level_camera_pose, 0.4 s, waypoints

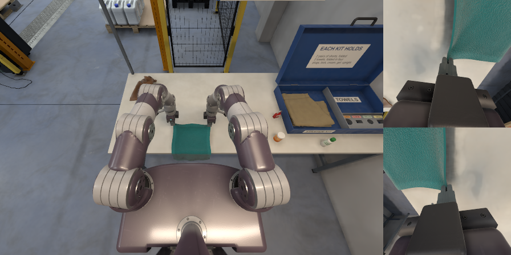R 120 897 495, 0 99 -12, 0 12 99, 2. L -127 896 503, 0 99 -10, -1 -10 -99, 3. Base. Head 0 62. Camera 1750, 0 88 47, 100 0 0
R530724374500599488500512599002 L468724376500599490499490401003 B500500500 E500500

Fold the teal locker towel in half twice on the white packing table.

R530726375500599489500511599000 L468725377500600490499490400000
